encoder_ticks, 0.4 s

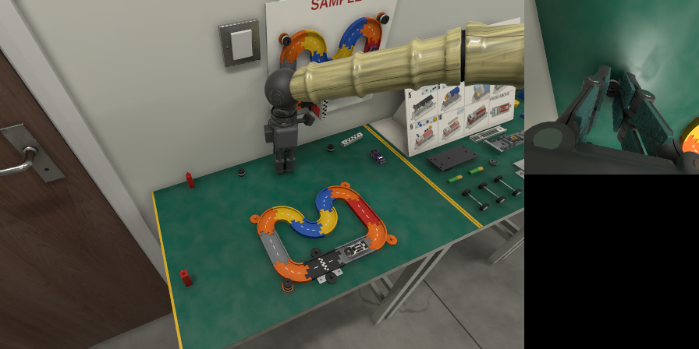R joints 118 18 54 86 -59 -69 -34, 819 -8 26, -1 0 -100, -100 4 0, 15. Torso joints 450. Base. Camera 260 127 583, 69 -9 -72, -18 -98 -5
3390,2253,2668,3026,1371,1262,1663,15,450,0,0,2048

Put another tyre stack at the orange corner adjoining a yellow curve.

3400,2253,2671,3027,1379,1253,1656,12,450,0,0,2048
